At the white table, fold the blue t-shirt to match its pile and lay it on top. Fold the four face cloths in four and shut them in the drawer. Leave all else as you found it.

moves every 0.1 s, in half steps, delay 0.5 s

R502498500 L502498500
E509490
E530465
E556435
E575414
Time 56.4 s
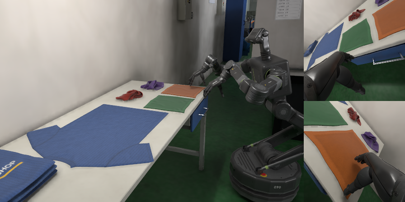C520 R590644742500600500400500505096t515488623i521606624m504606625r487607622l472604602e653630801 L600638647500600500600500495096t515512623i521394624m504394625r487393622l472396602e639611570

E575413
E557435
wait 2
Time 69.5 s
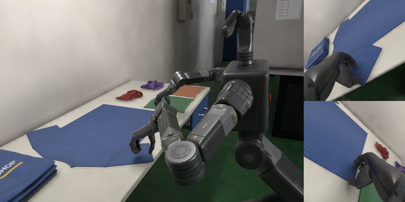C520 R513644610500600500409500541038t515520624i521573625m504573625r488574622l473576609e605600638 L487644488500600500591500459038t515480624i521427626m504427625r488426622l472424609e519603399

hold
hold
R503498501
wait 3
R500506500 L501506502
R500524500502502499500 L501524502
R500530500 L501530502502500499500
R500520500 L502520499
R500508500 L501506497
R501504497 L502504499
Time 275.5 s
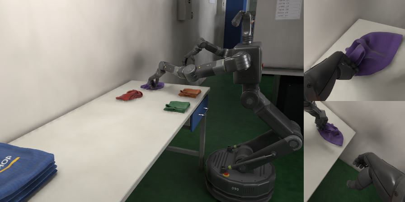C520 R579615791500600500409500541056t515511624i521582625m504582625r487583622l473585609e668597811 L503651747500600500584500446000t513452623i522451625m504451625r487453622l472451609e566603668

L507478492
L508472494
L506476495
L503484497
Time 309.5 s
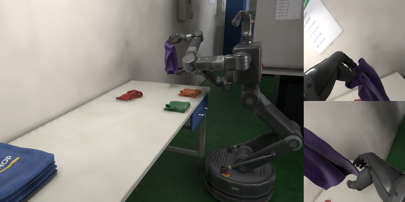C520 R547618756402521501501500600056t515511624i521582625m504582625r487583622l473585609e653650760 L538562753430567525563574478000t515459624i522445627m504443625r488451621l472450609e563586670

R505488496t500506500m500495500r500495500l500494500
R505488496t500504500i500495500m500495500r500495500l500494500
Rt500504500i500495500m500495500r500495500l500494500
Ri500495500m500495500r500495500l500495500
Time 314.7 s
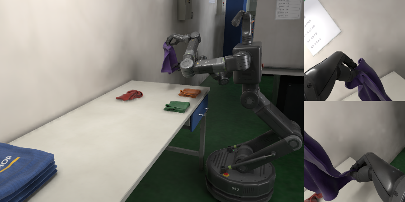C520 R548609760411542482475487596000t516541624i522552626m503547625r487547622l472549609e651640777 L533563742435568535560574468000t515459624i522445627m504443625r488451621l472450609e558592654

R493468499519480489500 L487506466502508495500
R493470499519480489500 L487508466504508494500
R495468498520482491500 L488510468504510494500r500501500
R497468497521482493500 L488510468503510492500
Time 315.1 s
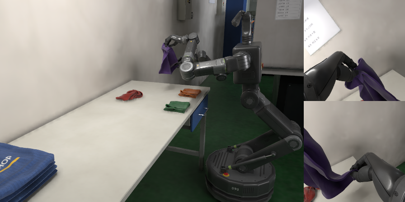C520 R547605761418552476462481590000t516541624i522552626m503547625r487547622l472549609e649634783 L530565736438569537559573466000t515459624i522445627m504443625r488451621l472450609e557594648

R494468496519482494500e490458522 L486512469502510490500
R494468496520482495500 L486510469504510489500
R494466496522484495500 L487512471504510489500
R495466494522486495500 L489514472504510489500
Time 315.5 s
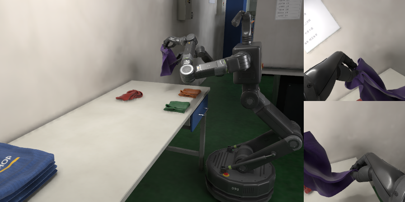C520 R546599761427563473446471579000t516541624i522552626m503547625r487547622l472549609e646624790 L527567729443570542560571463000t515459624i522445627m504443625r488451621l472450609e555598637

R495462494522486495500 L487514471506510489500
R494462492523486496500 L487516471505508487500
R494460492523488498500 L487518471504506485500
R493460490523490498500 L489518472505504482500
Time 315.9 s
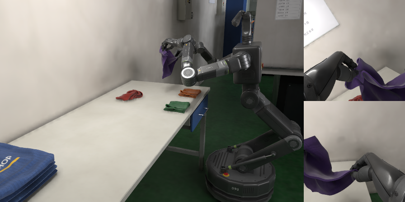C520 R544593761433570474436463567000t516541624i522552626m503547625r487547622l472549609e644616794 L524570724452573548562567460000t515459624i522445627m504443625r488452621l472450609e556601629

R492458488523492498500 L489520472507504481500
R492456486523492498500 L489520472508502479500
R491458484522494499500 L490522474510500478500
R491456484522494501500 L493524475512498477500
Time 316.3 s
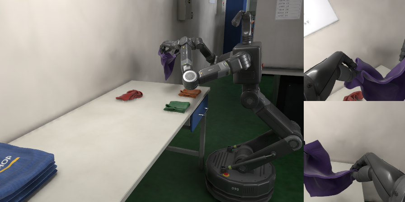C520 R543586760437575480429455554000t516542624i522552626m503547625r487547622l472549609e640609796 L522574718461576553566563459000t515459624i522445627m504443625r488452621l472450609e557604621

R493458484522496501500 L495524478512496477500
R495460485521496502500 L496522482512496477500
R495462485519498502500e480464494 L498522486512496477500
R495462485517498503500e481464493 L500524491514494478500e511518486
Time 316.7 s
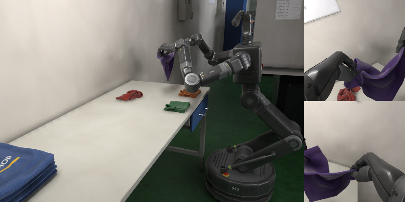C520 R541579758439579488426449544000t516542624i522552626m503547625r487547622l472549609e636603796 L520578713472577557573556460000t515459624i522445627m504443625r488452621l472450609e559606617

R495462485517498503500 L503522497516494477500
R495464485515498504500 L509520500517494479500
R497468484514500502500 L513520505517492479500
R498468486512502503500 L515518509516490482500
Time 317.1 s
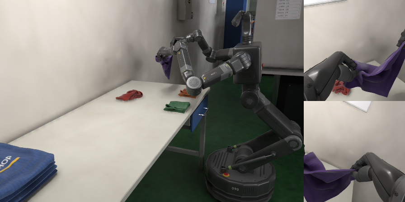C520 R539571755439579498425443533000t516542624i522552626m503547625r487547622l472549609e631596794 L519584709483576563582546466000t515459624i522445627m504443625r488452621l472450609e561610613

R498468486512500503500 L517520514518490481500
R498472486511500504500 L521520517518490481500
R499474487511502504500 L523518521519488483500
R498478490508502503500 L522514519516490486500
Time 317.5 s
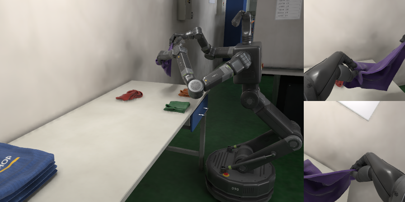C520 R537564752437578507426438526000t516542624i522552626m503547625r487547622l472549609e627589793 L520588709492570571590536475000t515459624i522445627m504443625r488452621l472450609e564614611

R499484492505502502500 L517510514511492491500
R500490496 L510502508506496495500
R504494498501500502500
hold
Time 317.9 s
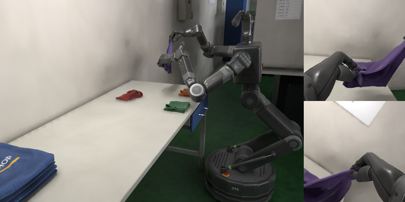C520 R536557749436575515428434521000t516542624i522552626m503547625r487547622l472549609e623584790 L524593713495560580596525487000t515459624i522445627m504443625r488452621l472450609e568623615

R503498501 L502498499
hold
hold
L503498501
